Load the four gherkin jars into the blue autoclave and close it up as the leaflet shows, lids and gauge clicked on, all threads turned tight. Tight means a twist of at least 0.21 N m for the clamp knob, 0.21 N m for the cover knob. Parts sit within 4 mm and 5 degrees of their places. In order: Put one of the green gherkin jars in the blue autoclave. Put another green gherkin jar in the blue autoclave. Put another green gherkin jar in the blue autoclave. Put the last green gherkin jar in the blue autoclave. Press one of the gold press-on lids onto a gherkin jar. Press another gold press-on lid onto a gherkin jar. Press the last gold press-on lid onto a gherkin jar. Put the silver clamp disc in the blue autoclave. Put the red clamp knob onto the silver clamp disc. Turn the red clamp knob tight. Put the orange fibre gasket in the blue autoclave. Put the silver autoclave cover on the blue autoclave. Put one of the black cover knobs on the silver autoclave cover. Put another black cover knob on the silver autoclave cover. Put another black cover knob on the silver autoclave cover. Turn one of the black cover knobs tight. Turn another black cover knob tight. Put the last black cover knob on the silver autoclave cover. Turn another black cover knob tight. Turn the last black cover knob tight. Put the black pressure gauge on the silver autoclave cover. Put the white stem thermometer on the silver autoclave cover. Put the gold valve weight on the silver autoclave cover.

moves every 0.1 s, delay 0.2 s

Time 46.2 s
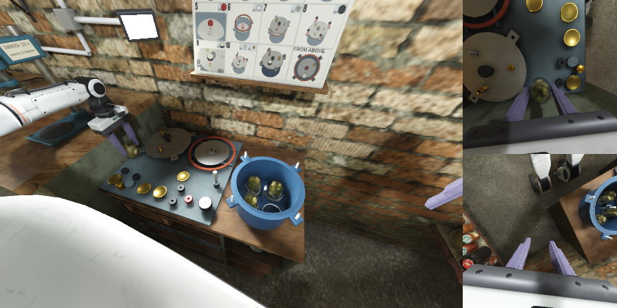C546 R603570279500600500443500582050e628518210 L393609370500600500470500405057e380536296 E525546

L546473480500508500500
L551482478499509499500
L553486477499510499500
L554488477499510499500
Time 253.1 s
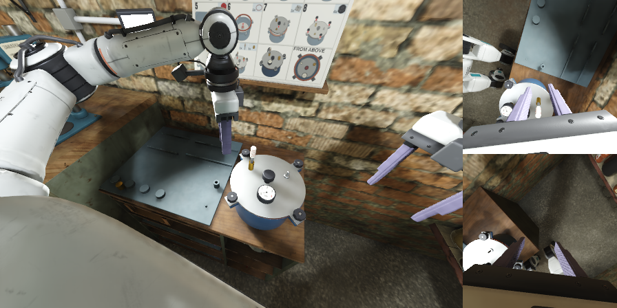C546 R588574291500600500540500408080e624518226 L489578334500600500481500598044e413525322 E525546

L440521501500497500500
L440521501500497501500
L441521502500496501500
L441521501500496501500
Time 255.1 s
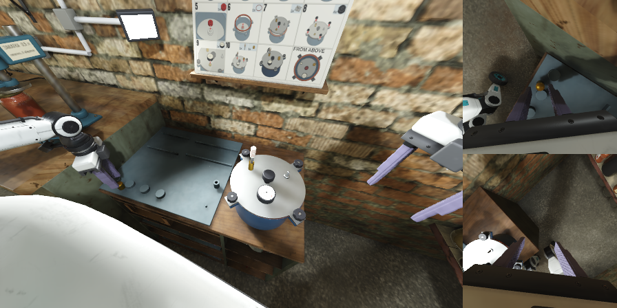C546 R588574291500600500540500408080e624518226 L387626336500600500463500593044e368532268 E525546

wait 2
L500509501
L500518501500500499500
L500518500
L500512500
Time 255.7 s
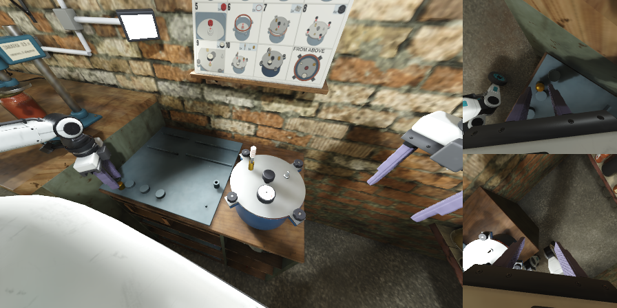C546 R588574291500600500540500408080e624518226 L387628336500600500463500593044e368533270 E525546

L500507500
L500504500
hold
hold
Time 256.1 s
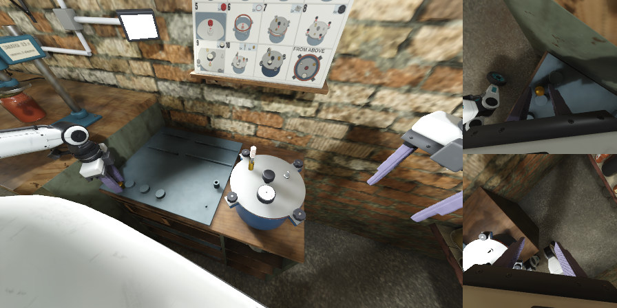C546 R588574291500600500540500408080e624518226 L387633336501600500463500593044e368533271 E525546

hold
hold
hold
L500500500500500500470
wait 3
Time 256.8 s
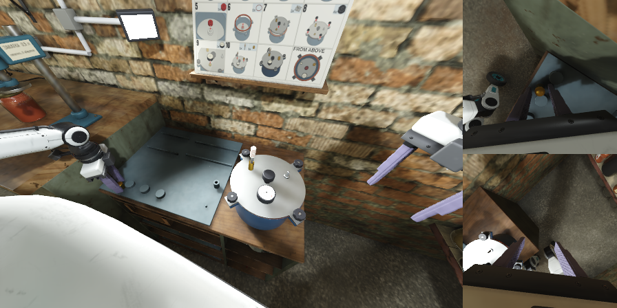C546 R588574291500600500540500408080e624518226 L387633336501600500463500593044e368533271 E525546

hold
hold
L500492500
L500479500
L500462500
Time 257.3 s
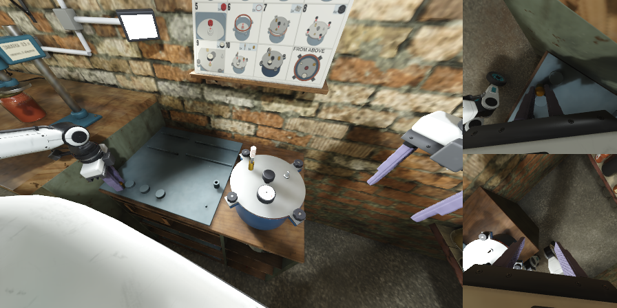C546 R588574291500600500540500408080e624518226 L387633336501600500463500593025e368533271 E525546

L501447500e496501483
L500438500e497504485
L500436500
L504437499
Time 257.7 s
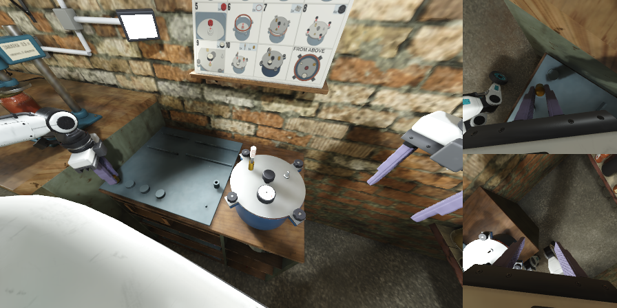C546 R588574291500600500540500408080e624517226 L387615336500600500463500593025e367533264 E525546

L509437497500502500500
L521443494500505500500
L537453489499508500500
L549467486499511500500
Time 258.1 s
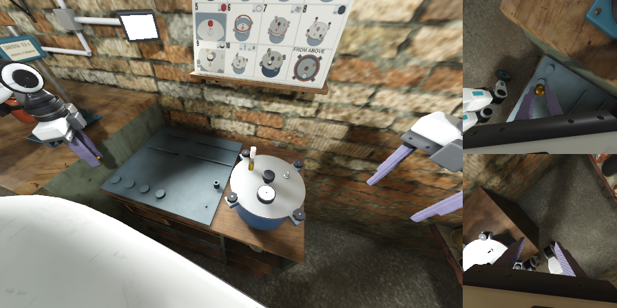C546 R588575291500600500540500408080e624518226 L390588335500600501465499594025e367533264 E525546

L557481484499513500500e504502521
L562491482499514499500e507502526
L564495482500515499500
L564496482500515499500
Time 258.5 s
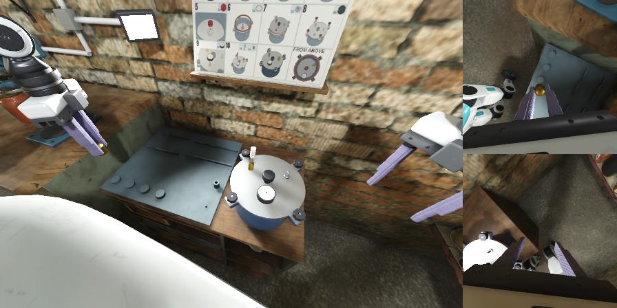C546 R588574291500600500540500408080e624518226 L408576330500600500479500598025e368532270 E525546

L564497481499514499500
L564498483499514499500
L565498486499514499500
L566499489499514499500e542492554
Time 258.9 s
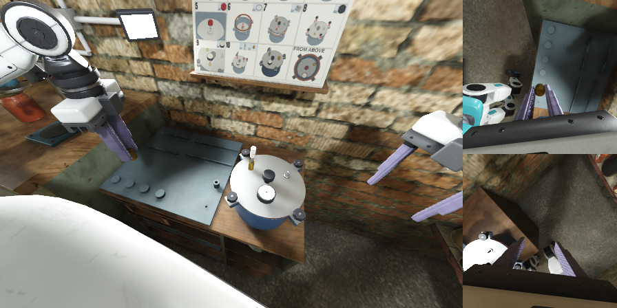C546 R588574291500600500540500408080e624517226 L435573322499600501500499600025e374531286 E525546

L567500492499515499500e549490552
L566501496500514499500
L566502499500514499500
L566503502500513499500
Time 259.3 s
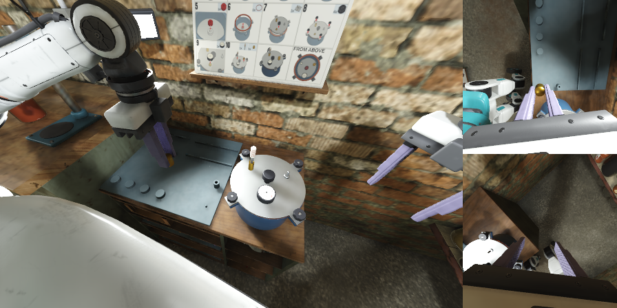C546 R588574291500600500540500408080e624517226 L462573317499600500521500598025e392528309 E525546

L566504505500513499500e562489526
L566504507500513499500e560484518
L566504508500513499500
L566504509500513499500
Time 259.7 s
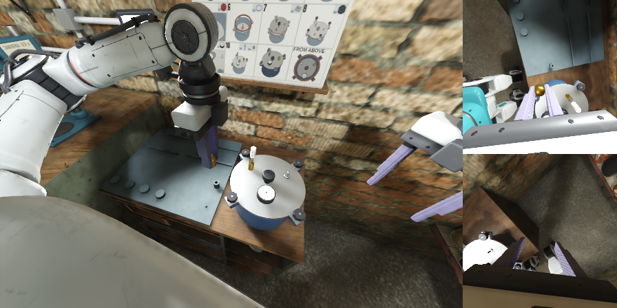C546 R588574291500600500540500408080e624518226 L494574318499600500543501590025e425524326 E525546

L565504509501513499500
L565505509501513499500
L565506509501513498500
L558513509501511498500e552501490
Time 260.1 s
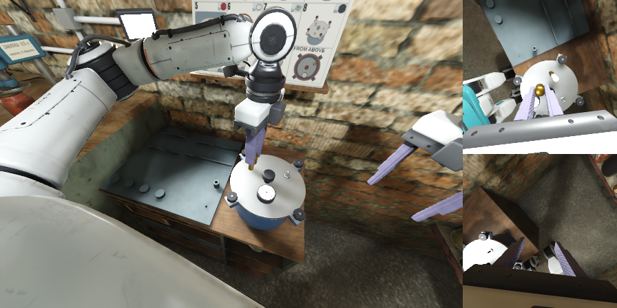C546 R588574291500600500540500408080e624517226 L521575322499600500559501581025e452523327 E525546

L545525507501509499500
L529529505501506499500
L514525503
L505517502
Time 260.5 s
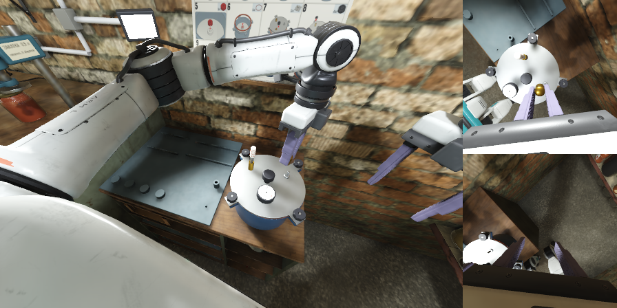C546 R588574291500600500540500408080e624517226 L543583324499600500571501570025e470526324 E525546

L501510501
hold
L500501500
hold
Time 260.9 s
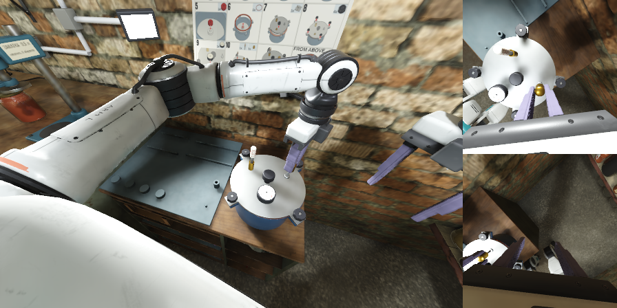C546 R588574291500600500540500408080e624517226 L546589325500600500572500570025e471529324 E525546

hold
L500501500
L499503499500501500500
L499504499
L500505500
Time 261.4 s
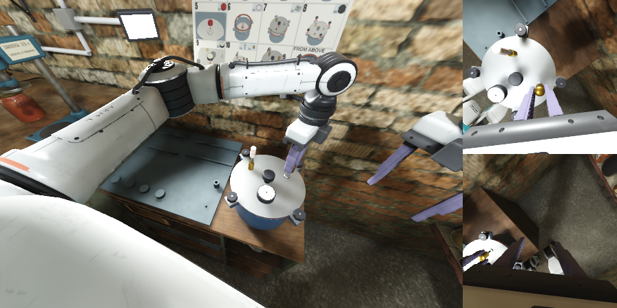C546 R588574291500600500540500408080e624517226 L546590325500600500572500570025e471529324 E525546

L500505500
L500506500
L500506500
L500505500
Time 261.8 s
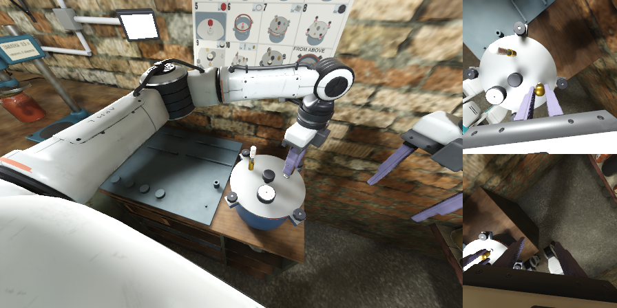C546 R588574291500600500540500408080e624517226 L546593325500600500572500569025e470531324 E525546

L500505500
L500505500
L500505500
L500505500
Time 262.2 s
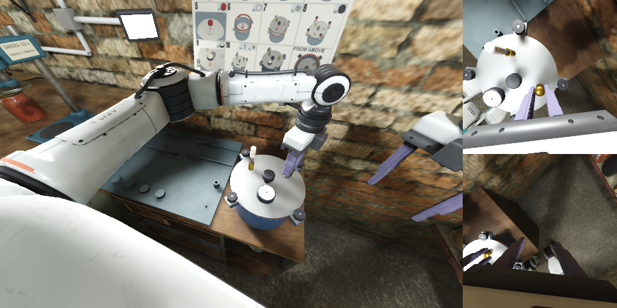C546 R588574291500600500540500408080e624517226 L546595325500600500572500569025e470532324 E525546

L500504500
L500502500
hold
hold
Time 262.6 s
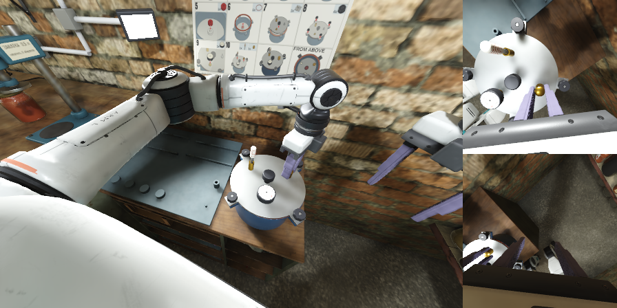C546 R588574291500600500540500408080e624517226 L546597325500600500572500569025e470533324 E525546

L500501500500500500512
L500499500
L499487500
L496472500499500500540e498482500
Re500499499 L487457500499500500540e489476503
L476450500500500500522e480477505
L462456501e467479507
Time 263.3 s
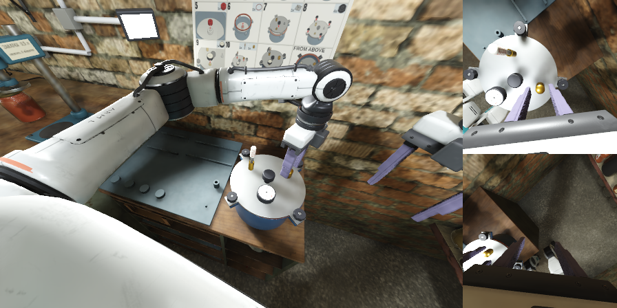C546 R588573291500600500540500408080e624517226 L544588325500600500572500569069e468526324 E525546

L449469501
L441480501e445490506
L437487501e439486501
L436492501
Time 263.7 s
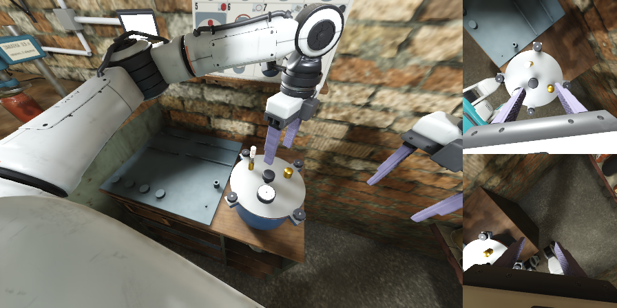C546 R588574291500600500540500408080e624517226 L526571325501600500572499569080e449520327 E525546

L436492501
L436493501
L436493501
L436493501e444504478
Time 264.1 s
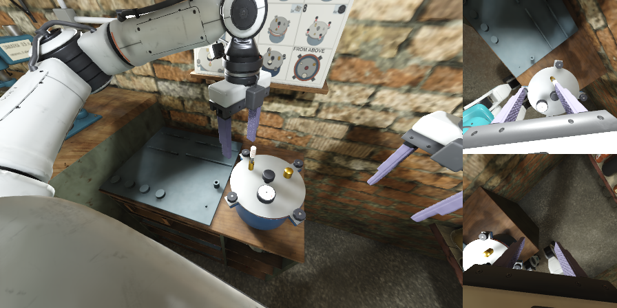C546 R588574291500600500540500408080e624517226 L499567326501600500572499569080e422519324 E525546

L437495501
L447507500
L460519500
L477522501
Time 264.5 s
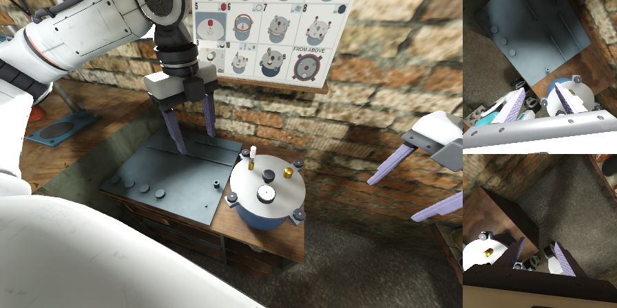C546 R588574291500600500540500408080e624517226 L472565326501600500572499569080e399523314 E525546

L490518501
L497512500
L499507500
hold
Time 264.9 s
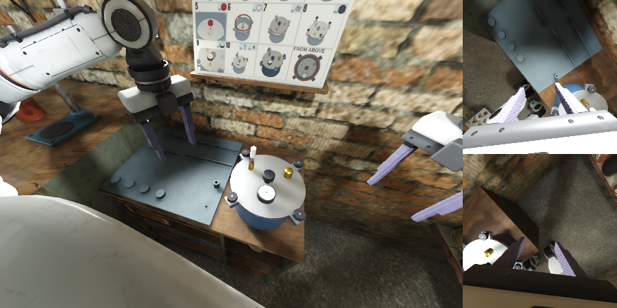C546 R588574291500600500540500408080e624517226 L463573326500600500572500569080e393527309 E525546

hold
hold
hold
hold
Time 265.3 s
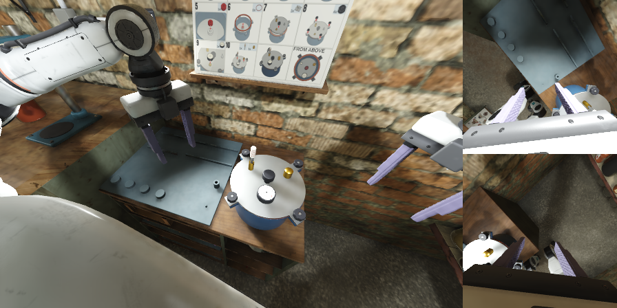C546 R588574291500600500540500408080e624517226 L463574326500600500572500569080e392527309 E525546

hold
hold
hold
hold
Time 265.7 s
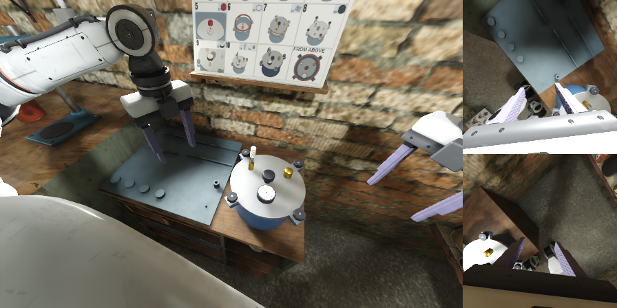C546 R588574291500600500540500408080e624517226 L463574326500600500572500569080e393527309 E525546

hold
hold
hold
hold
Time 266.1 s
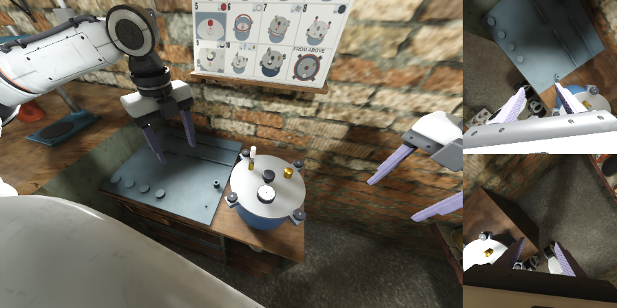C546 R588574291500600500540500408080e624517226 L463574326500600500572500569080e393527309 E525546

done
